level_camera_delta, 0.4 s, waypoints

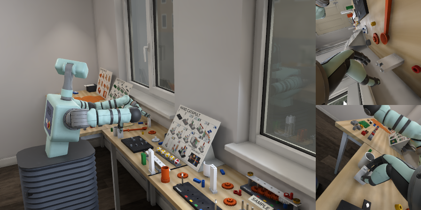R -292 763 2044, -20 98 -7, -35 0 94, 11, tips 14 28 104, 19 53 104, 3 52 102. L -105 717 2268, 82 53 23, -27 0 96, 54, tips 12 -6 105, 18 -73 106, 4 -73 105. Base. Camera 816, -1 27 96, 100 3 0

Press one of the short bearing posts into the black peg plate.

R517463475499521499489t500512496i499494498m501495498 L500500500500500500501t500501500i500500500m500500500 B500500500
